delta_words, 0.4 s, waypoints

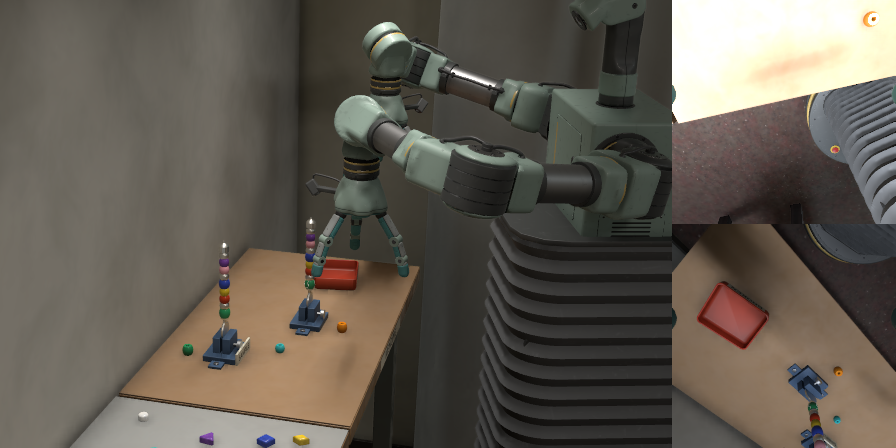R 106 576 1954, 0 100 0, 6 0 -100, 142, tips 0 -82 147, 71 41 147, -71 41 147. L 53 642 1620, 0 100 0, -6 0 100, 142, tips 0 82 147, 71 -41 147, -71 -41 147. Base. Camera 844, 1 34 94, 100 -2 0

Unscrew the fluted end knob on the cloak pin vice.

R left 13 near 14 cw 5 close 18t500513500i489493500m511493500
